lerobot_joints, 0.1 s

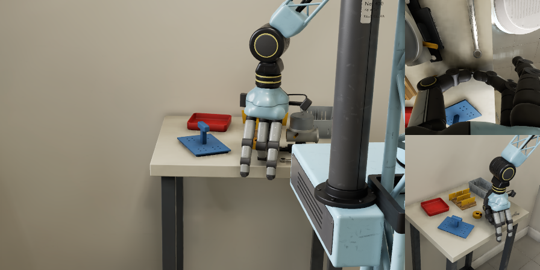R joints 16 44 47 120 -54 39 -92, 575 206 867, 1 0 -100, -94 34 0, 3, tips 0 -15 158, 30 94 176, 0 11 160, -30 96 176. Torso joints 504. Camera -935 483 1426, 95 -8 -31, -8 -100 1
{"j1.pos": 16.3, "j2.pos": 44.0, "j3.pos": 47.4, "j4.pos": 120.5, "j5.pos": -53.7, "j6.pos": 39.4, "j7.pos": -92.1, "grip.pos": 2, "thumb_x.pos": 0.0, "thumb_y.pos": -14.6, "thumb_z.pos": 158.1, "index_x.pos": 30.3, "index_y.pos": 94.4, "index_z.pos": 176.1, "middle_x.pos": 0.0, "middle_y.pos": 11.3, "middle_z.pos": 160.1, "ring_x.pos": -30.3, "ring_y.pos": 95.7, "ring_z.pos": 175.7, "t1.pos": 503.7}

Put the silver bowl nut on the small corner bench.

{"j1.pos": 16.3, "j2.pos": 44.1, "j3.pos": 47.5, "j4.pos": 120.4, "j5.pos": -53.8, "j6.pos": 39.5, "j7.pos": -92.6, "grip.pos": 3, "thumb_x.pos": 0.0, "thumb_y.pos": -15.6, "thumb_z.pos": 158.1, "index_x.pos": 30.3, "index_y.pos": 94.4, "index_z.pos": 176.0, "middle_x.pos": 0.0, "middle_y.pos": 12.3, "middle_z.pos": 160.1, "ring_x.pos": -30.3, "ring_y.pos": 95.3, "ring_z.pos": 175.8, "t1.pos": 503.7}
